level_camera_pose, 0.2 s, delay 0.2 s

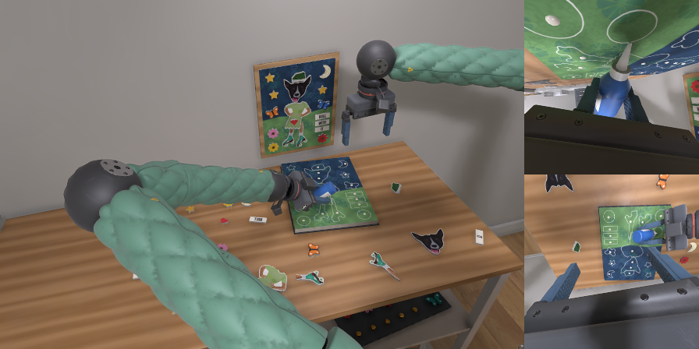R 242 560 838, 0 100 0, -96 0 -29, 110. L 136 771 844, 75 54 38, -25 -30 92, 37. Base. Camera 835, -4 63 78, 100 7 0
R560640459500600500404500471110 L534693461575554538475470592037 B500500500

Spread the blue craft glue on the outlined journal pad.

R561640460 L533691466575554538475470592032
